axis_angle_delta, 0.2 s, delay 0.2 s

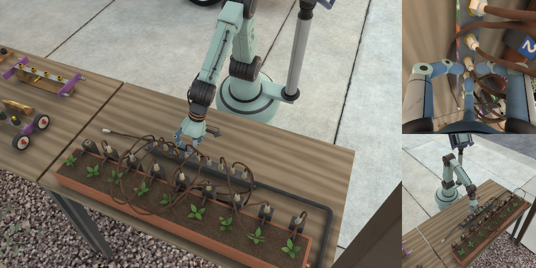R 460 -39 930, 30 -13 -95, 86 -38 33, 24, tips 0 -19 132, 19 11 133, -17 9 133. Base. Camera 1097 352 1908, -57 -30 -77, -43 90 -3

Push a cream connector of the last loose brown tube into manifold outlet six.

position: -0.2 0.1 0.3; gripper: 2.3; thumb: 0.0 0.1 0.0; index: -0.1 -0.2 0.0; middle: 0.0 0.0 0.0
base: 0.0 0.0 0.0
